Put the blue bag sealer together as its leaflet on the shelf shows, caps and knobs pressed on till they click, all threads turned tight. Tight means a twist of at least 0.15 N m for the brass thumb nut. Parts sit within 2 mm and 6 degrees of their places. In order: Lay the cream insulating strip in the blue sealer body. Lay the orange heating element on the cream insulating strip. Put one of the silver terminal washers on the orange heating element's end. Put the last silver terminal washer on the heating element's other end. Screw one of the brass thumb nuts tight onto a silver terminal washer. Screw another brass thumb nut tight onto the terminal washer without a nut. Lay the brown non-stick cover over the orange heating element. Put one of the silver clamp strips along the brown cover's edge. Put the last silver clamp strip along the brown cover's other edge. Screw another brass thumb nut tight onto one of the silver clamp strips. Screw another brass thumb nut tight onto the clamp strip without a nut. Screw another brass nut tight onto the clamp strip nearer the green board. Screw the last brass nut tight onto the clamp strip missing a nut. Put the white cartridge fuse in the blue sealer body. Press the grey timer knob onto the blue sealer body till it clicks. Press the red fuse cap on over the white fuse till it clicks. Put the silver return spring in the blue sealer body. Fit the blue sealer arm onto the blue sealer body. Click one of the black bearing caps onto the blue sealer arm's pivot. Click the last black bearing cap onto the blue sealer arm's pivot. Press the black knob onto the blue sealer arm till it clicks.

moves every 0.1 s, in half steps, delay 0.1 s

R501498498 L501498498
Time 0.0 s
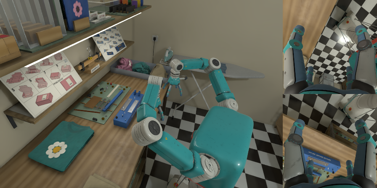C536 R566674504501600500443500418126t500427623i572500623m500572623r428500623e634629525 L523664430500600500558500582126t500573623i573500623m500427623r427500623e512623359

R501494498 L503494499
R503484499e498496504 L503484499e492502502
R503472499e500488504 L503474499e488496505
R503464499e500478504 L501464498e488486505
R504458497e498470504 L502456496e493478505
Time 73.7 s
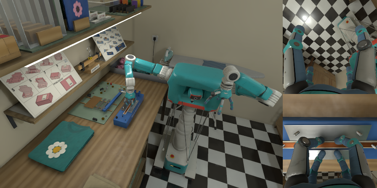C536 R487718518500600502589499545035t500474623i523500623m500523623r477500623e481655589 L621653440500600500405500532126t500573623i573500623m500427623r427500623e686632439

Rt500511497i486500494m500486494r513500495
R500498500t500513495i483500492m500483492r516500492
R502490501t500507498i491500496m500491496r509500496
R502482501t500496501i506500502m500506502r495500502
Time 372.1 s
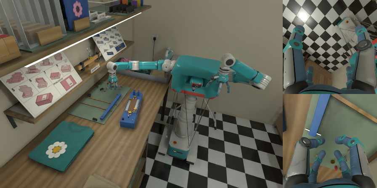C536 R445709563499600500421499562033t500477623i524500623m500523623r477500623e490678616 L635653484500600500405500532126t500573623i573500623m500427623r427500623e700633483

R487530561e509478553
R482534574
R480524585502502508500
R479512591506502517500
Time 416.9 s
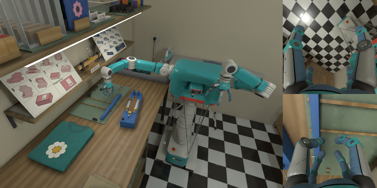C536 R438709540500600500447500585034t500477623i524500623m500524623r476500623e483662596 L628653462500600500405500532126t500573623i573500623m500427623r427500623e693633460

hold
hold
hold
B500500500
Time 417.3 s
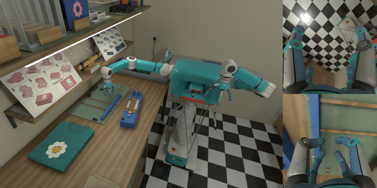C536 R438709540500600500447499585034t500477623i524500623m500524623r476500623e483662596 L628653462500600500405500532126t500573623i573500623m500427623r427500623e693633460

Re498518499
Re496542495
Re498554492 Le500500500
Re498556487
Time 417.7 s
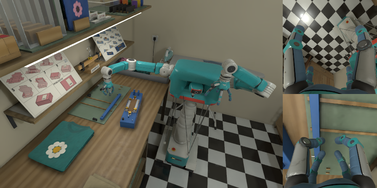C536 R438709540500600500447500585034t500477623i524500623m500524623r476500623e483666596 L628653462500600500405500532126t500573623i573500623m500427623r427500623e693633460

Re500554484
R502498501e501548482
Re501530487
hold
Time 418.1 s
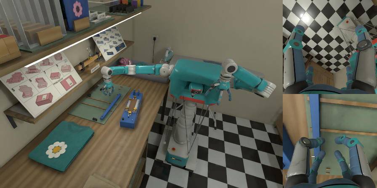C536 R438709540500600500447500585034t500477623i524500623m500524623r476500623e483677593 L628653462500600500405500532126t500573623i573500623m500427623r427500623e693633460

hold
R500500504
R495508522e503496520
R490518543e506484542
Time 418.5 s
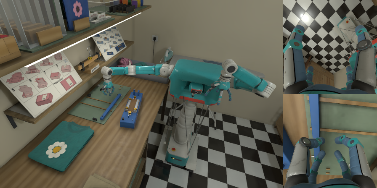C536 R438709540500600500447500585034t500477623i524500623m500524623r476500623e483679592 L628653462500600500405500532126t500573623i573500623m500427623r427500623e693633460

R486528567e510474560
R482534586e516472570
R479526596502500508500
R477512599505500516500
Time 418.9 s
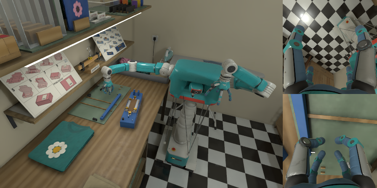C536 R435716556499600501447499585034t500477623i524500623m500524623r476500623e485674604 L628653462500600500405500532126t500573623i573500623m500427623r427500623e693633460

R479504600509500521500
R480500599509502525500
R480498599510502528500
R480496599511500526500
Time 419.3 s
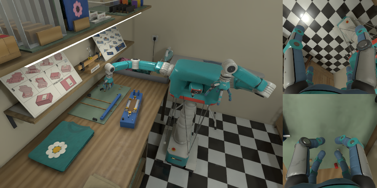C536 R430717574484599505448488585034t500477623i524500623m500524623r476500623e492675620 L628653462500600500405500532126t500573623i573500623m500427623r427500623e693633460

R480496599511500526500e541524557
R480498599511500526500e544534552
R480500599511500526500e545530548
R481498597509500525500
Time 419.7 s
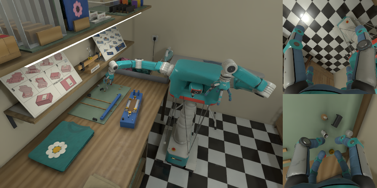C536 R424717599462592512453470583034t500477623i524500623m500524623r476500623e501680633 L628653462500600500405500532126t500573623i573500623m500427623r427500623e693633460

R482498586508500523500
R484498574506500517500
R489500553505500512500
R492498535503500506500
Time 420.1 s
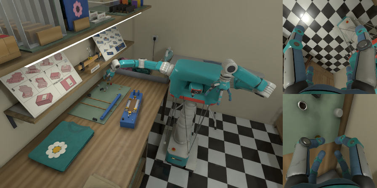C536 R420717616449584517459459581034t500477623i524500623m500524623r476500623e510683642 L628653462500600500405500532126t500573623i573500623m500427623r427500623e693633460

R498498517501500503500
hold
hold
hold
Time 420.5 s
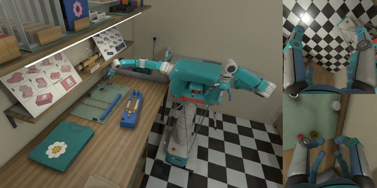C536 R419717619447583517460457581034t500477623i524500623m500524623r476500623e512683643 L628653462500600500405500532126t500573623i573500623m500427623r427500623e693633460

hold
R500500500503500504500
R503502499502500505500
R504508497499500502500
R504512497498500495500
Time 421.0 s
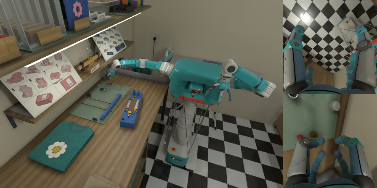C536 R419717619446582518461456581034t500477623i524500623m500524623r476500623e512684644 L628653462500600500405500532126t500573623i573500623m500427623r427500623e693633460

R504514497496500491500
R505516496495500488500
R504524497495500481500
R502530496490500472500
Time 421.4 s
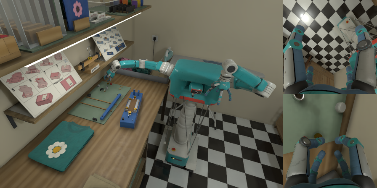C536 R420721618450585516458460582034t500477623i524500623m500524623r476500623e511684643 L628653462500600500405500532126t500573623i573500623m500427623r427500623e693633460

R499528497489500466500
R497522501488500464500
R499518502488500464500
R499512502488500464500
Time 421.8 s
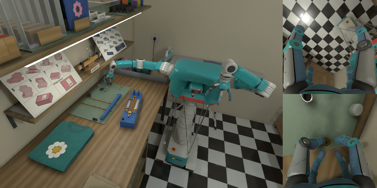C536 R421728618472596509451478584034t500477623i524500623m500524623r476500623e504683636 L628653462500600500405500532126t500573623i573500623m500427623r427500623e693633460

R497506501490500469500
R498504499491500475500
R502508501495502484500
R501510503498502492500
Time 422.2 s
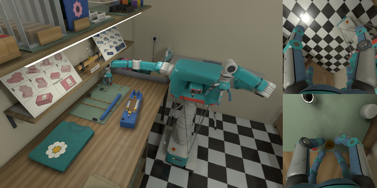C536 R421730617496600501447497585034t500477623i524500623m500524623r476500623e495679625 L628653462500600500405500532126t500573623i573500623m500427623r427500623e693633460

R501506503
hold
hold
R498504504
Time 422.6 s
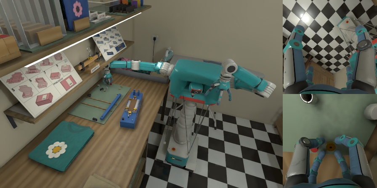C536 R421732618499600500448500585034t500477623i524500623m500524623r476500623e494679622 L628653462500600500405500532126t500573623i573500623m500427623r427500623e693633460

R495506504t500504500i495500500m500496500r503500500
R498504504m500495500r504500500
Rt500505500i495500500m500495500r504500500
Rt500505500i494500500m500495500r504500500
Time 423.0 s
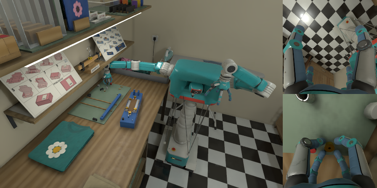C536 R420733618499600500448499585029t500479623i521500623m500522623r478500623e493680622 L628653462500600500405500532126t500573623i573500623m500427623r427500623e693633460

Rt500504500i494500500m500495500r504500500
R500498500t500505500i494500500m500495500r504500500
Rt500499500i498500499m500494500r504500500
Rt500501500i497500499m500498499r501500500
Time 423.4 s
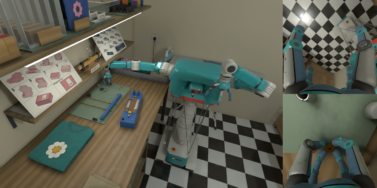C536 R420733618499600500448499585021t500484623i516500624m500518624r481500623e493680622 L628653462500600500405500532126t500573623i573500623m500427623r427500623e693633460

Rt500507496i488500494m500489494r510500495
Rt500515493i480500489m500482489r518500490
Rt500518490i475500484m500476485r523500486
Ri476500485m500478486
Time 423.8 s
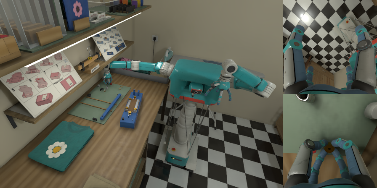C536 R420733618499600500448499585017t500485623i514500623m500515623r484500622e493680622 L628653462500600500405500532126t500573623i573500623m500427623r427500623e693633460

hold
Rt500516491
Rm500478487
R500496500
R500490500
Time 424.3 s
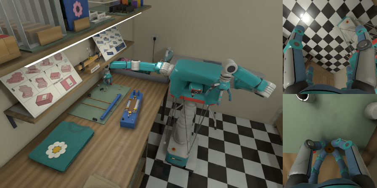C536 R420733618499600500448499585016t500485623i513500623m500515622r484500622e493680622 L628653462500600500405500532126t500573623i573500623m500427623r427500623e693633460

R500482500501500503500
R502482501503498511500e517508528
R504484502507500520500
R506486501510500528500
